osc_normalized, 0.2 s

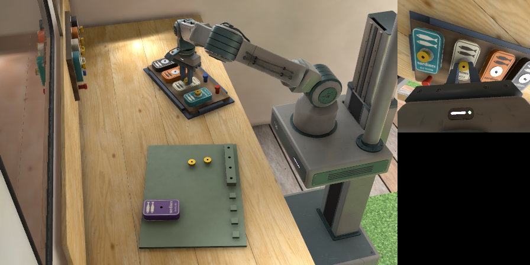R 448 -360 67, 0 0 -100, 61 -80 1, 23. Base. Camera 766 1181 1174, -17 -73 -66, -97 24 -1

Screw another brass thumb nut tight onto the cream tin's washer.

[-0.002, 0.000, 0.000, 0.005, 0.017, -0.677, 0.65, -0.001, 0.000, 0.001]
